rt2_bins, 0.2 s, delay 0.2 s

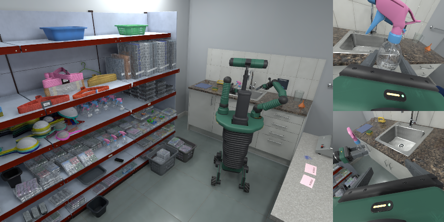R 391 -245 1180, 71 39 -59, 47 -88 0, 110. L 531 9 1091, 75 -61 -25, -63 -77 0, 69. Base. Camera -2380 228 2021, 87 26 -42, 28 -96 0

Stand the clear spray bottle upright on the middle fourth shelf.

0 128 128 128 128 128 128 0 128 128 128 128 128 128 107 92 166 146
